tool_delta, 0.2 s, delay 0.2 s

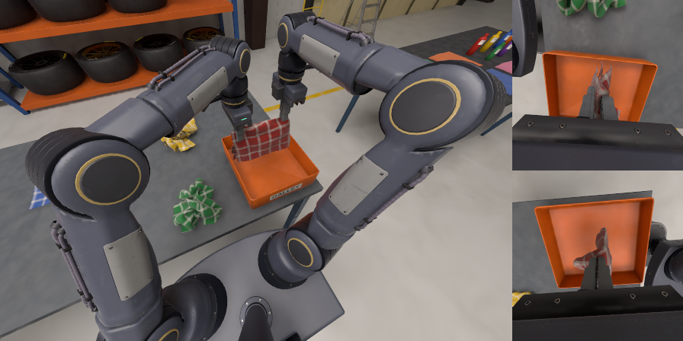R 91 368 463, 0 100 -1, 43 0 -90, 2. L -55 388 393, 0 100 -1, -43 1 90, 8. Base. Head -25 56. Camera 1454, 0 83 56, 100 0 0

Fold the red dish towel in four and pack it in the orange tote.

R534473500501500501498 L466529499499500501497 B500500500 E501500
